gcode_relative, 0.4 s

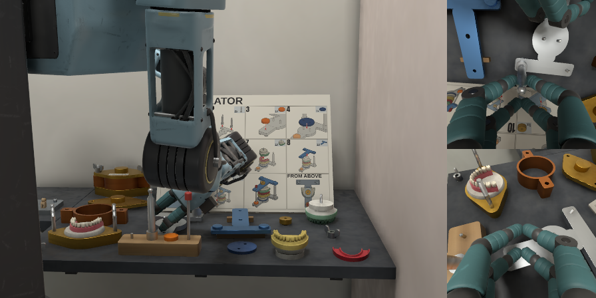R 312 96 40, -25 71 -66, 94 34 0, 0, tips 19 -5 130, 19 8 130, -19 6 129, -19 -7 129. L 449 123 94, 0 0 -100, -65 76 0, 9, tips 18 13 130, 19 -13 131, -19 -6 131, -19 6 131. Base. Camera -428 -743 398, 73 65 -19, 66 -75 -1

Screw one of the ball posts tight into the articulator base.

T2 G91 G1 X0.3 Y0.3 Z-0.2 A0.0 B0.0 C0.0 S17.3
T2 M100 (thumb) 0.0 5.7 0.5
T2 M100 (index) 0.0 -3.8 0.4
T2 M100 (middle) 0.0 -4.8 -0.4
T2 M100 (ring) 0.0 3.8 0.4
